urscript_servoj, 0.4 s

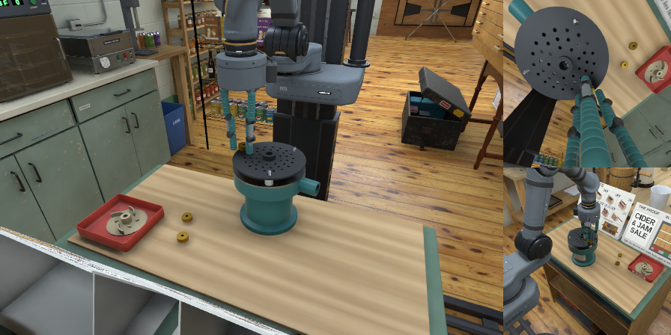R joints 2 -1 14 122 -13 51 -97, 510 -8 1014, 0 0 -100, 99 -13 0, 33. Torso joints 807. Base. Camera 1078 255 1334, -78 -34 -52, -38 92 -2
servoj([0.0263, -0.0143, 0.2521, 2.1278, -0.2331, 0.8835, -1.6870])
rq_move(189)
set_torso([0.807])
set_base([0.000, 0.000, 0.0000])

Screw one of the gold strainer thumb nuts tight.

servoj([-0.0272, 0.0665, 0.2527, 2.1270, -0.2346, 0.8840, -1.3585])
rq_move(220)
